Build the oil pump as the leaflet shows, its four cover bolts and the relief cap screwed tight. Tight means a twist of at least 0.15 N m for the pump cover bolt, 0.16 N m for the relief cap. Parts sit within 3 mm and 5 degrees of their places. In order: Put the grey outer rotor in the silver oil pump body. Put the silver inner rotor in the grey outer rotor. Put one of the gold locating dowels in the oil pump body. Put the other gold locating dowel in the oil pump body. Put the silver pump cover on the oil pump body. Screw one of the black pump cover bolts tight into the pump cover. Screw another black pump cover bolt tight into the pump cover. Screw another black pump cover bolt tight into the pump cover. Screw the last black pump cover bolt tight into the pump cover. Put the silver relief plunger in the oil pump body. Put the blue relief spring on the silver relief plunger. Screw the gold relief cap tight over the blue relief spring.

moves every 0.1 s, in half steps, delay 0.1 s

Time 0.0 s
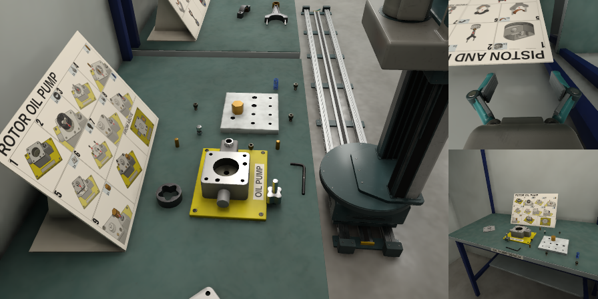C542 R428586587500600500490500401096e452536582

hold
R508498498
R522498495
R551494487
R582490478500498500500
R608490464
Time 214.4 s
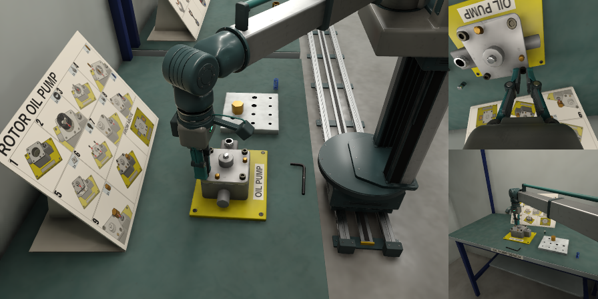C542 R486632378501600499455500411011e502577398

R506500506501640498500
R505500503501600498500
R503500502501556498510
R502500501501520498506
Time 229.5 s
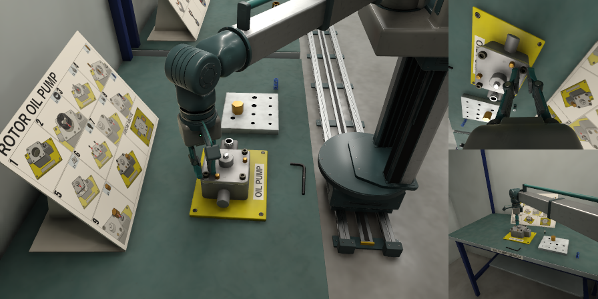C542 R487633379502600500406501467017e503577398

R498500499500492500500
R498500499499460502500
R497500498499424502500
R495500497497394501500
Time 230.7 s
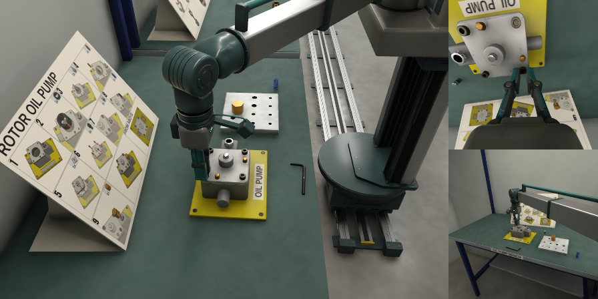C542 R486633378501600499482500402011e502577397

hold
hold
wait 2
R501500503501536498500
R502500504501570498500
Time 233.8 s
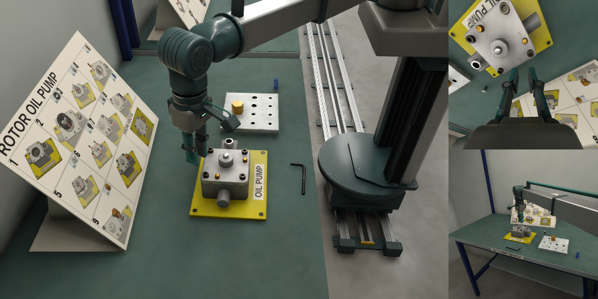C542 R481628390500600500453500411018e498574411

R482526638500410500500
R497526640500416500500
R507526639500424500500
R514534632500430500500
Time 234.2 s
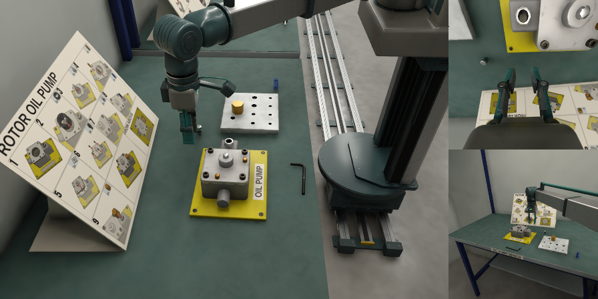C542 R478632413500600500502500400030e497578432

R514540620502438501500
R511544587502456501500
R507540552502474501500
R503526521500488500500
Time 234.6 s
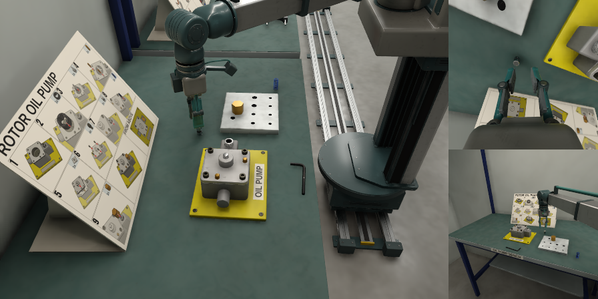C542 R480639431500600500534500406030e500583448

R500514507
hold
hold
hold
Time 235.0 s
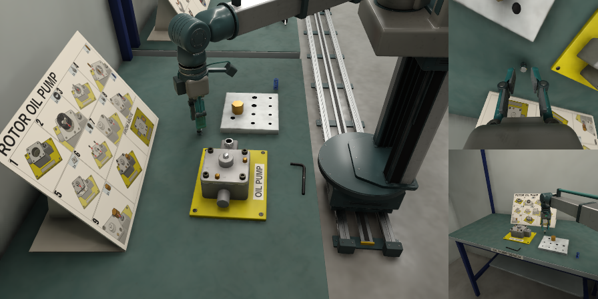C542 R480641433500600500538500407030e500585449

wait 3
R500508500
R501514498
R501522498
R501520498
R500516500
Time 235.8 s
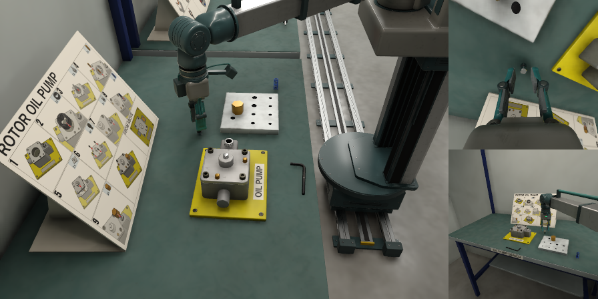C542 R480644433500600500538500407030e500588448

R500512500
hold
hold
hold
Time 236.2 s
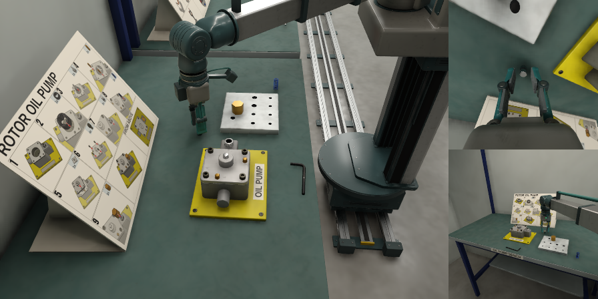C542 R480646433500600500538500407030e500589448

R500500500500500500470
hold
hold
hold
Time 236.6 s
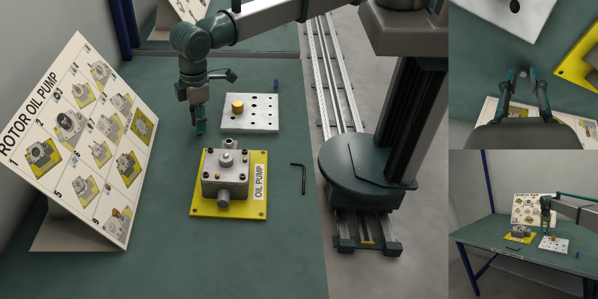C542 R480646433500600500538500407016e500589448

hold
hold
hold
hold
R501488498
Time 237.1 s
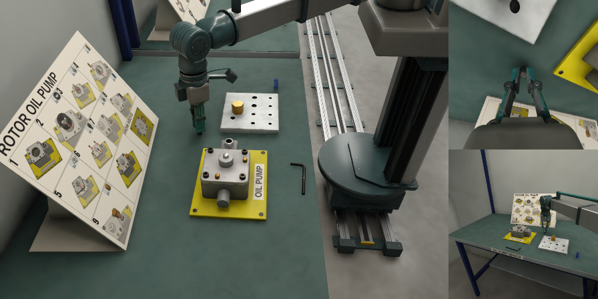C542 R480646433500600500538500407012e500589448

R504474493
R516454475
R532440454
R546432430
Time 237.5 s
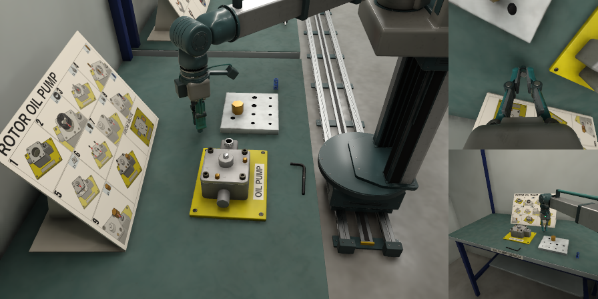C542 R482640430500600500537500407012e502584446

R558430416
R563432407
R564436406
R561450411
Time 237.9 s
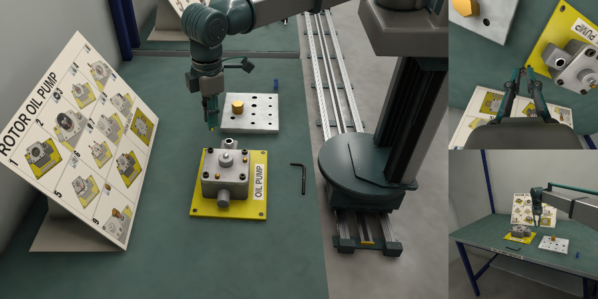C542 R492628415500600500538500407012e510574433

R553466423
R540492445
R522510469
R509516486
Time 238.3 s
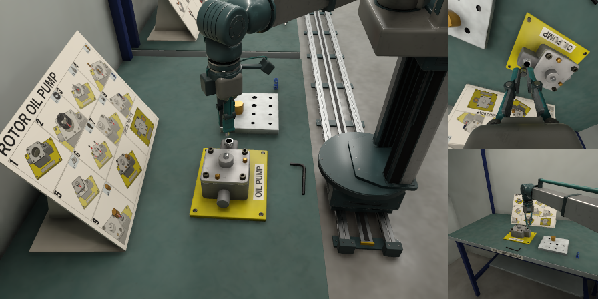C542 R500625405500600500538500407012e517571423

hold
hold
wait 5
R500502500501500498500
R500504500499500497500
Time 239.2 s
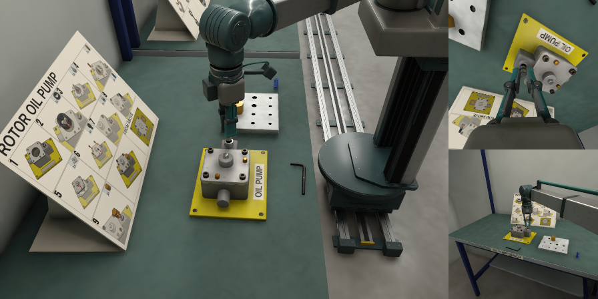C542 R500626404500600500538500407012e517572423

R500510500
R500516500
hold
R500508500
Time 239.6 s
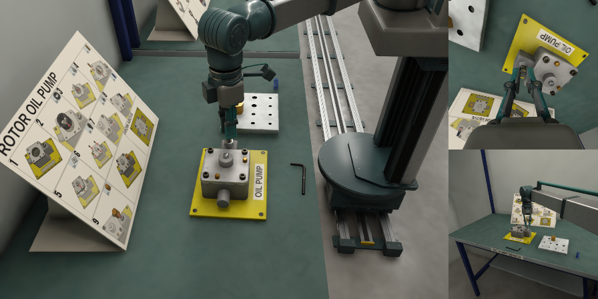C542 R500629404501600500538499407012e516574423

hold
hold
R500504500
R500510500
R500514500
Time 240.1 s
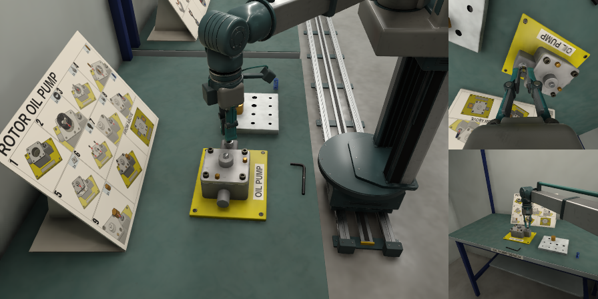C542 R500629404501600500538499407012e516574423

R500516500
R500512500
R500510500
R500506500
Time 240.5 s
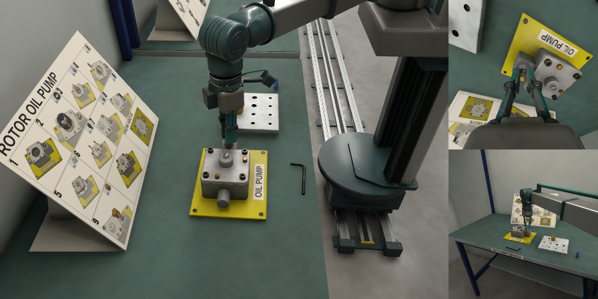C542 R500632404501600500538499407012e516576423

hold
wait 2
R500500500500500500510
hold
hold
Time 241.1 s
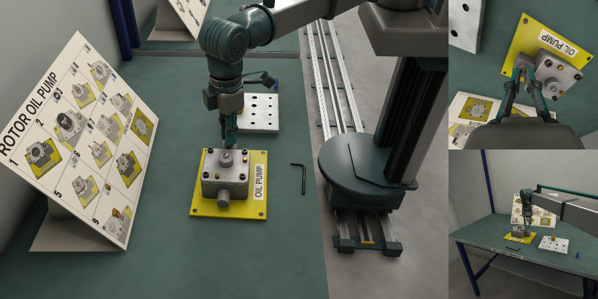C542 R500632404501600500538499407013e516577423

hold
hold
hold
hold
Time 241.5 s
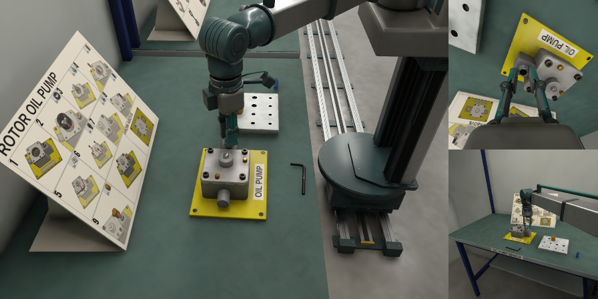C542 R500632404501600500538499407023e516577423

hold
R503492507502500501500
R507484519501500503500
R521482546
R533486575
R546496600
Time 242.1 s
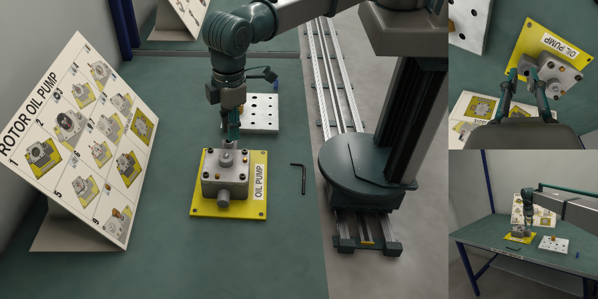C542 R502630410500600500538500407023e520575428

R552502613500500500507
R556508618
R556510621
R555512622
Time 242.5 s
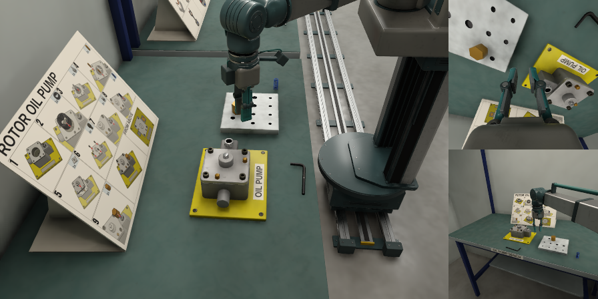C542 R511630429500600500538500407028e529576447

R556512621
R556512621
R556512621
R556512621
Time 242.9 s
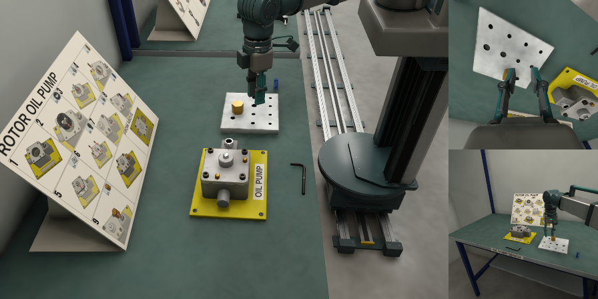C542 R520632449500600499538499407030e539578466

R555512622
R554512621
R555512620
R553516614
